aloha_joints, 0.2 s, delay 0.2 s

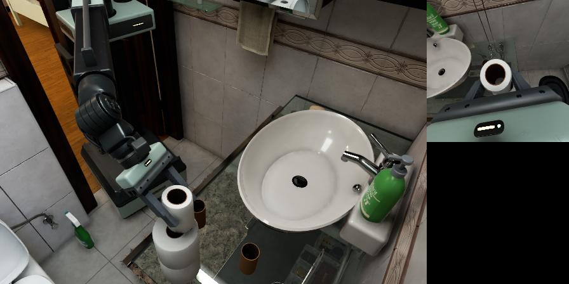R joints 21 343 31 -61 -51, 1013 -247 270, 62 25 -75, 37 -93 0, 61. Torso joints 745. Camera 1325 -420 809, -55 46 -69, 64 77 1
[0.368, 0.343, 0.545, -1.065, -0.890, 0.55, 0.745]

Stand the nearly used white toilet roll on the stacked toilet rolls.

[0.378, 0.348, 0.517, -1.048, -0.844, 0.53, 0.745]
